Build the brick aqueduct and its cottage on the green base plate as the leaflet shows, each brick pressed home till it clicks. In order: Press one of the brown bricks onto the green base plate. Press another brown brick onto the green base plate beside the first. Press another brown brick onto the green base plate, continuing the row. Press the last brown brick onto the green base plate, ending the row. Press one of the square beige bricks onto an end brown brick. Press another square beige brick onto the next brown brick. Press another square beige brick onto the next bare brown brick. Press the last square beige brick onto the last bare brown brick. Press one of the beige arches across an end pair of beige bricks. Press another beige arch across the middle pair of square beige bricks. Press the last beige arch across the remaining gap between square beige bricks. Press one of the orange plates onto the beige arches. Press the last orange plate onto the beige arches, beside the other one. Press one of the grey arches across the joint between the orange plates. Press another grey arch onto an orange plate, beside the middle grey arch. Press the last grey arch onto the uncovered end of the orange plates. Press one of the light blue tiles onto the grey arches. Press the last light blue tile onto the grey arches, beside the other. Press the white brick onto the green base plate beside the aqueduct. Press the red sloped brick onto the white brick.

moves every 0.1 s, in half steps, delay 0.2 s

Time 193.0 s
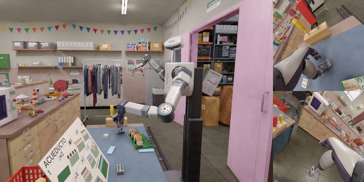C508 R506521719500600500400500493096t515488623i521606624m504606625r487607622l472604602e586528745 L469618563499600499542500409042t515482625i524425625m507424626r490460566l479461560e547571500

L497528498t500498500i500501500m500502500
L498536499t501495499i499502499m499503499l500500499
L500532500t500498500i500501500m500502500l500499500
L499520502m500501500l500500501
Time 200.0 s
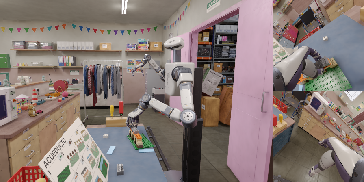C508 R506521719500600500400500493096t515488623i521606624m504606625r487607622l472604602e586528745 L495607540499600501596501529033t515477624i524430626m507430625r490458556l478458551e582580495

L500474500t500493500i500506500m500506500r500502510l501503508
Lt500487500i500512500m500511501
L499498502499500497500i500512500m500511501
Lt501495499i499502500m500501500
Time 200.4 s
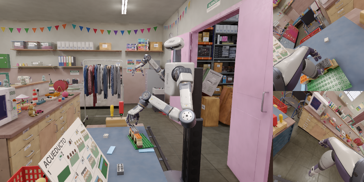C508 R506521719500600500400500493096t515488623i521606624m504606625r487607622l472604602e586528745 L495602541499600501596501529030t515476625i524431625m507431625r490460563l479461556e580579495

L501502503t502485496i498507498m499507497r500499498l500499499
Lt500497499i499503499m500504499r500499500l500499500
L501502503t501489497i499508498m500508498r500500498l500499498
L499504502t501486494i499509497m500509497r500500497l501500497
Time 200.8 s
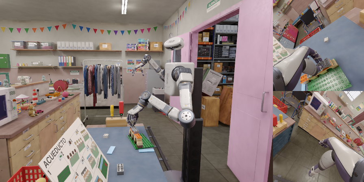C508 R506521719500600500400500493096t515488623i521606624m504606625r487607622l472604602e586528745 L495602541500600500596500529007t516462623i523441625m506440624r490460565l479461559e579579496

L500510500t500502501i501498501m500499501r500500501l500500501
L500518500t499510503m500495502l500500502
L500524500r500500502l500500502
L502530501499500497500t500508503i501496502r500500501l500500501
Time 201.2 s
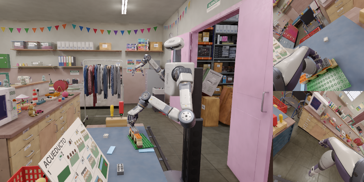C508 R506521719500600500400500493096t515488623i521606624m504606625r487607622l472604602e586528745 L495603541500600500596500529000t516457622i523445624m506445624r490460564l479461558e579580496

L503536499t500507502i501494502m500496502
L503538499t500508503i501493503
Lt500509503i502492503m500496503
Lt500511503i502491503m500495503
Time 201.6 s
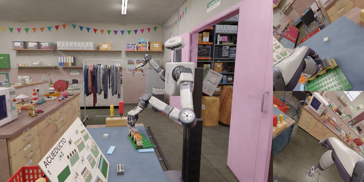C508 R507521720499600500400499493096t515488623i521606624m504606625r487607622l472604602e586528745 L494604541498600500596502529002t515461623i523445624m506443624r490460566l478461560e580580496

Li502490503
Lt501513503i502489503m501494503
Lt501513503
Lt501514503i502489503m501493503
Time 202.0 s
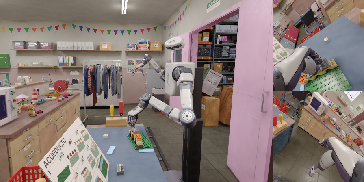C508 R507521720500600500400500493096t515488623i521606624m504606625r487607622l472604602e586528745 L494604541498600500596502529003t514461623i523444624m506443624r490460566l478461560e580580496

L504520498t501517503i502487503m501491503
L499482497t502518504i502486504m501490504
L493454485t501516500i502477502m501481502
L490448464500502500500t500508499i500486499m500483500
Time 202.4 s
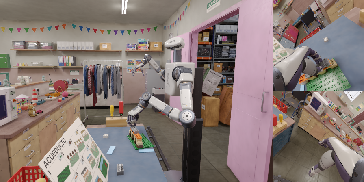C508 R507521720500600500400500493096t515488623i521606624m504606625r487607622l472604602e586528745 L495604541499600500596500529019t515473626i524439625m507439625r490460566l478461560e580580496

L495470441500504500500t499503498i499495498m499492498
L492492417500504500500i499502499e533450445
L487504399500504500500m499503499
L485512395500504500500t500499500
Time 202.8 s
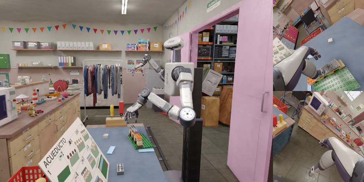C508 R506521720500600500400500493096t515488623i521606624m504606625r487607622l472604602e586528745 L493596532500600500596500528046t515483625i525422626m507422626r490460566l478461560e578576492

L485516395500504500500i499501500
L486516393500506500500
L487514394
L486514393499504502500
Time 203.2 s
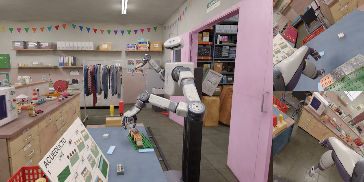C508 R506521719500600500400500493096t515488623i521606624m504606625r487607622l472604602e586528745 L490598509501600500597499524042t515482625i524424626m506425625r490460566l478461560e587564481

L486516393499504502500
L485516395500504500500
L485516395500504500500
L486516393500504500500
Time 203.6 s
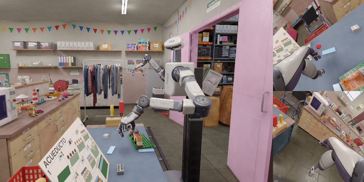C508 R506521719500600500400500493096t515488623i521606624m504606625r487607622l472604602e586528745 L487601487500600500598500521042t515481625i523424626m506425625r490460566l478461560e592555475

L487516394500504500500
L486516396499504502500
L485520398499506502500
L486526403
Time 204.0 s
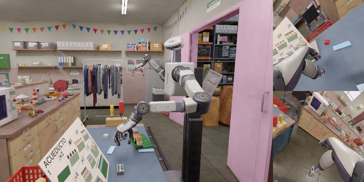C508 R506521719500600500400500493096t515488623i521606624m504606625r487607622l472604602e586528745 L484605464501600501598499518042t515481625i523424626m506425625r490460566l478461560e590550472

L489534417500504500500
L492542441
L495544465497502501500
L499540484497502501500
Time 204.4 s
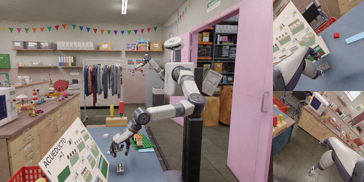C508 R506521719500600500400500493096t515488623i521606624m504606625r487607622l472604602e586528745 L481611445500600501599500515042t515481625i523424626m506425625r490460566l478461560e583552473

L501528496
hold
hold
hold
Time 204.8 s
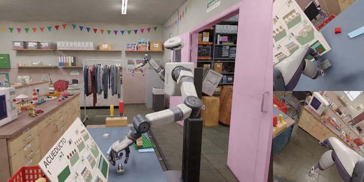C508 R506521719500600500400500493096t515488623i521606624m504606625r487607622l472604602e586528745 L481618442500600500599500513042t515481625i523424626m506425625r490460566l478461560e578556476

L502516501
L504530501t500499500i500502500
L503536499t500495499i500504499m500503499r500500499l501500499
L501530498t500499500i500502500m500501500r500501500l501500500
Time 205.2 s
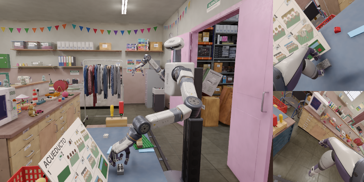C508 R506521719500600500400500493096t515488623i521606624m504606625r487607622l472604602e586528745 L481620442500600500599500514042t515481625i523424626m506425625r490460566l478461560e578557476

L499518502t500499500m500501500r500501500
Lr500500501
hold
Lt500495500i500507500m500505500
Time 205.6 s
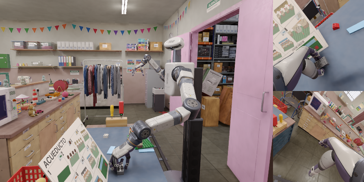C508 R506521719500600500400500493096t515488623i521606624m504606625r487607622l472604602e586528745 L481625442500600500599500514038t515479624i523427626m506426625r490460566l479461560e577559478

hold
Lt500495500i500507499m500505500
Lt500501500i500502499m500505500
Lm500505500
Lt500496499i500502499m500501499
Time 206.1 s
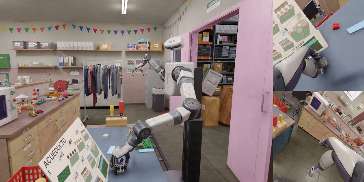C508 R506521719500600500400500493096t515488623i521606624m504606625r487607622l472604602e586528745 L481625442500600500599500514030t515476625i524433626m506431625r490460567l479461560e577559478

Lt501487497i500506499m500502498r500500498l500500498
Lt501480495i499508498m500505497r500500497
Lt502480495i499510498m500508498r500500497l500500497
Lr500500497
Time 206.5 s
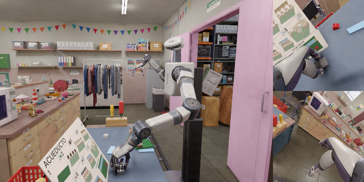C508 R506521719500600500400500493096t515488623i521606624m504606625r487607622l472604602e586528745 L481625442500600500599500514028t515476624i524433625m506432625r490460565l479461559e577559478

Lm500508497r500500497l501499498
Lr500500497l501499498
Lr500500497l501499498
L500498500
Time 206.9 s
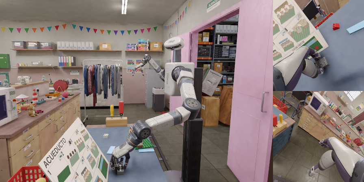C508 R506521719500600500400500493096t515488623i521606624m504606625r487607622l472604602e586528745 L481625442500600500599500514027t515475624i524434626m506433625r490460562l479460556e577559478

L502482501r500499497l500500498
L503464507
L509458526500498500500l500500498
L518462551500496500500
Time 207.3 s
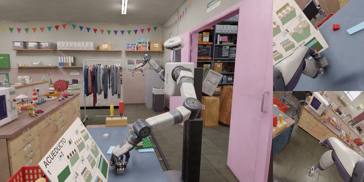C508 R506521719500600500400500493096t515488623i521606624m504606625r487607622l472604602e586528745 L481622442500600500599500514027t515475624i524434626m506433625r490460559l479459553e578559477

L525466573500494500500i498511497r500499498l500499498
L529466588500492500500
L532468592500492500500
L530468594502492501500r499498499
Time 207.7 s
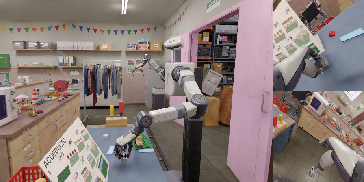C508 R506521719500600500400500493096t515488623i521606624m504606625r487607622l472604602e586528745 L485614454500600500599500517027t515475624i524434626m506433625r490459557l478459551e587553474

L530466594503492499500
L530468594503492499500
L530468594502492501500
L532468592501494498500
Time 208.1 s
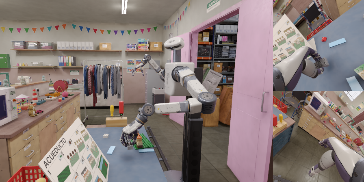C508 R506521719500600500400500493096t515488623i521606624m504606625r487607622l472604602e586528745 L492607474500600500597500523027t515475624i524434626m506433625r490457556l478458551e597550473

L530468594501494498500
L530470594502492501500
L529480585502492501500
L526490576501494498500
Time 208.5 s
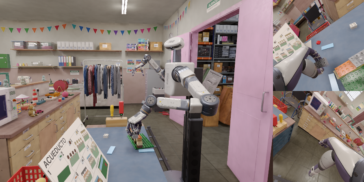C508 R506521719500600500400500493096t515488623i521606624m504606625r487607622l472604602e586528745 L499600494499600500596501528027t515475624i524434626m506433625r490457556l478458551e602553476

L519508557501496498500
L511524537
L506532519500498500500
L503530507
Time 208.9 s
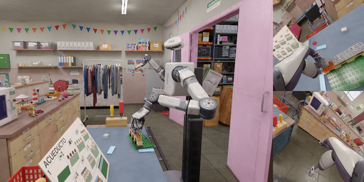C508 R506521719500600500400500493096t515488623i521606624m504606625r487607622l472604602e586528745 L504600508499600500595501533027t515475624i524434626m506433625r490457556l478458551e602559479

L499520502
L498510499
hold
hold
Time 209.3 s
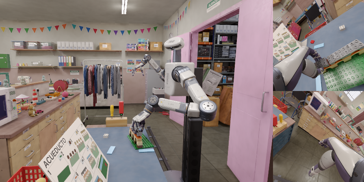C508 R506521719500600500400500493096t515488623i521606624m504606625r487607622l472604602e586528745 L504605510499600500594501533027t515475624i524434626m506433625r490457556l478458551e603563482

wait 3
L499500502507500500500t503482495m499507498
L498500503512500501500
L499502502
L501504503
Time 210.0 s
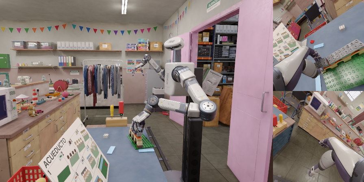C508 R506521719500600500400500493096t515488623i521606624m504606625r487607622l472604602e586528745 L504605510499600502594500533027t515475624i524434626m506433625r490457556l478458551e604563482

L501506503
L499506502
L500508500
L500510500
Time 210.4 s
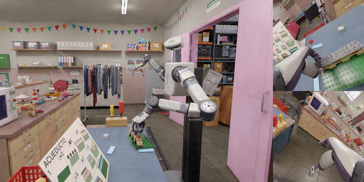C508 R506521719500600500400500493096t515488623i521606624m504606625r487607622l472604602e586528745 L504606511499600505594499533027t516475624i524434626m506433625r490457556l478458551e604563483

hold
hold
hold
hold
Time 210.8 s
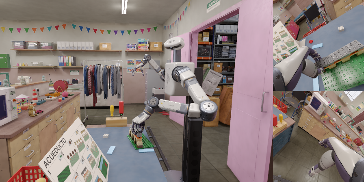C508 R506521719500600500400500493096t515488623i521606624m504606625r487607622l472604602e586528745 L504607511498600505594500533027t516475624i523434626m506433625r490457556l478458551e604564483

hold
L500502500t501486497i499509497m500505499
L500500500t500495499i500504499m500502500
Lt500501500i500499500m500499500
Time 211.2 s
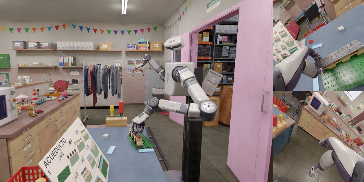C508 R506521719500600500400500493096t515488623i521606624m504606625r487607622l472604602e586528745 L504607511498600505594500533027t516475624i523434626m506433625r490457556l478458551e604564483

L500500500t500503500i500497500m500497500
L502492501t500504500i500495500m500495500
L502482501
L500476500t500501500i500496500m500498500r500501501l500501501
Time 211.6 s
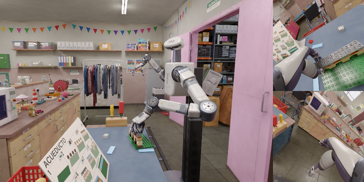C508 R506521719500600500400500493096t515488623i521606624m504606625r487607622l472604602e586528745 L504607511499600505594499533032t515477624i524431625m506431625r490457556l478458551e604564483

L498478499t500493500i500507500m501506500r500503511l501503509
L501488498498502499500t500487500i500512500m501512500
Li500512500m500512500r500501508
L500502500496504499500t500492498i499504499m500504499r500500501l500499501
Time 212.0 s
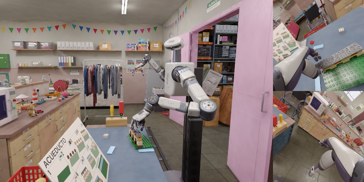C508 R506521719500600500400500493096t515488623i521606624m504606625r487607622l472604602e586528745 L504602511499600505594500533030t515476624i524431626m506431625r490460561l479461556e603562482

L500502500494504498500t500498500i500502500m500503500r501500500l500499500
L500502500494504498500t500493498i499505499m500504499r500500499
L500502500496504499500t501484495i499511497m499509497r500500497l500500498
L500504500t500499500i500502500m500501500r500500501l500500501
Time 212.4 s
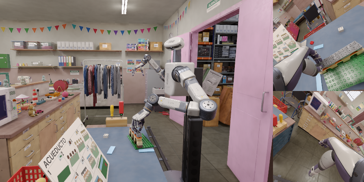C508 R506521719500600500400500493096t515488623i521606624m504606625r487607622l472604602e586528745 L504602511500600502595500531012t516466624i524439625m506440625r490460566l479461559e603562481

L500510500t500495499i500502499m500503499r500500499l500500499
L500518500t499509503i501495501m501495502r500500502l501500501
L503526499i501495501
L503534499t500508503i501493503
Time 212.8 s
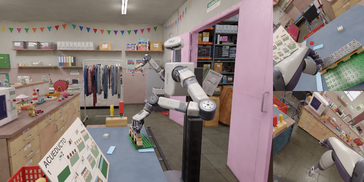C508 R506521719500600500400500493096t515488623i521606624m504606625r487607622l472604602e586528745 L504603511499600500596500529000t515459622i523446624m506445624r490460565l478461559e603561481

L503538499t500509503i501492503m500496502l500500501
L503540499t501509503i501491503m500495503
L504540498t501511503i502490503
Lt502512503i502489503m500495503
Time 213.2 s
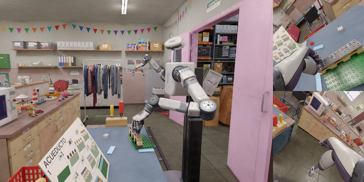C508 R507521720499600500400499493096t515488623i521606624m504606625r487607622l472604602e586528745 L504604511497600500596503529001t514460623i523446624m506443624r490460566l479461560e603562482

Lt502513503i502488503
Lt503513503m500494503
Lt503514504i502488504
Li503488504m501493504
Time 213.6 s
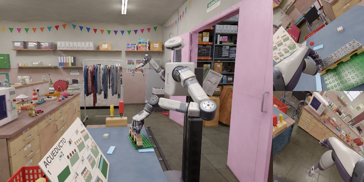C508 R507521720500600500400500493096t515488623i521606624m504606625r487607622l472604602e586528745 L504604511497600499596503529004t514462623i523444624m506443624r490460566l479461560e603563482

Lt501505502
Lt499494499i503487504
Lt499492498i503486504m501493504
Li503486504m501492504
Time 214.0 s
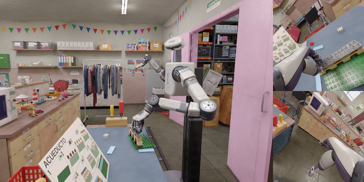C508 R507521720500600500400500493096t515488623i521606624m504606625r487607622l472604602e586528745 L503604511496600500596503529016t516474627i523444624m506442624r490460566l479461560e603563482

Lt500494498i499504499
Lt500493498i498509497m501489507
Lt500493498i498509497m501488508
Lt500493498m500486509
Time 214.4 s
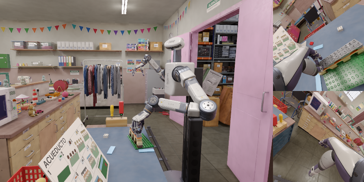C508 R507521720500600500400500493096t515488623i521606624m504606625r487607622l472604602e586528745 L504605511498600499596503529015t515470625i525434628m506445621r490460566l479461560e603563482

Li499506498m500491505
Lt501490497i499507498m500495503r500500498l500500498
Lr500500497
Lt501491498l501500497
Lr500500497
Lr500499498l500499498
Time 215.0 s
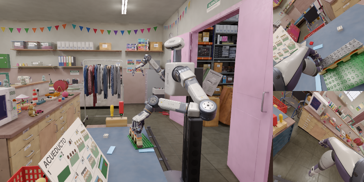C508 R507521720500600500400500493096t515488623i521606624m504606625r487607622l472604602e586528745 L504605511498600499596502529011t515468624i525438626m506446620r490460564l479461558e603563482

Lr500499498
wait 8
Ll500500499
hold
hold
hold
hold
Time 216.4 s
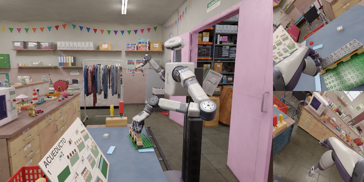C508 R507521720500600500400500493096t515488623i521606624m504606625r487607622l472604602e586528745 L504605511498600500596502529011t515468624i525438626m506446620r490459561l478460555e603563482

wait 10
L501498496t501493499i499505499m500496503
L498468499t500498500i500502500m500499501
L496458499t500503500i500500499m500501498e481480482
L499464502m500500499r500500502l500500501
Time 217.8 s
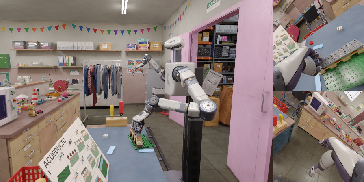C508 R507521720500600500400500493096t515488623i521606624m504606625r487607622l472604602e586528745 L504605511499600500596501529010t515466624i525437626m506445622r490459561l478460555e603563482

L502480501i499498500m500496502l501501503
Lm500495504r500501503
Lm500495503r500500502l501501503
Lr500500502l500500502
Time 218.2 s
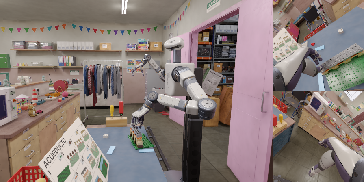C508 R506521719500600500400500493096t515488623i521606624m504606625r487607622l472604602e585528745 L504598511500600501596500529013t515468624i525438625m506443622r490459562l478460556e600560479

Lr500500502
L502500501l500500501
Lt500501501i500498501
Lt500510502i499487503m500506496
